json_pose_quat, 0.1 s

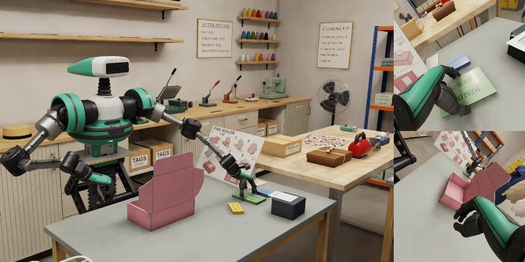R 412 -263 143, 3 14 -99, 19 97 14, 5, tips 14 36 124, 24 57 125, 6 56 125, -10 41 66, -21 39 59. L 589 445 18, 20 1 -98, 0 -100 -1, 82, tips 15 0 124, 24 -97 125, 6 -97 125, -10 -40 66, -22 -39 60. Base. Camera 1655 -1031 726, -68 70 -21, 72 70 1
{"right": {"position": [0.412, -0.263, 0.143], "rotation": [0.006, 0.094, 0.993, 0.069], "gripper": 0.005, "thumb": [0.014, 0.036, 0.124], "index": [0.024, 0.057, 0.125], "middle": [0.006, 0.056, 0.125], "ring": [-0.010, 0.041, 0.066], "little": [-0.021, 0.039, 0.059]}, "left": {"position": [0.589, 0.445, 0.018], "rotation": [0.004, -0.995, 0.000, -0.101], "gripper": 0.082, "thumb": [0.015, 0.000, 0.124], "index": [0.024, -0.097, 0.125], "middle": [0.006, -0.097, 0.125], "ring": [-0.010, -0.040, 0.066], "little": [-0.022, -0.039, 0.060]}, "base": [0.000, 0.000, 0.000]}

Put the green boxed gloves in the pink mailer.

{"right": {"thumb": [0.015, 0.036, 0.124], "index": [0.024, 0.056, 0.125], "middle": [0.007, 0.056, 0.125], "ring": [-0.010, 0.041, 0.065]}, "left": {"position": [0.589, 0.445, 0.017], "gripper": 0.066, "thumb": [0.016, -0.015, 0.125], "index": [0.024, -0.091, 0.126], "middle": [0.006, -0.090, 0.125], "ring": [-0.010, -0.040, 0.063], "little": [-0.021, -0.039, 0.057]}}
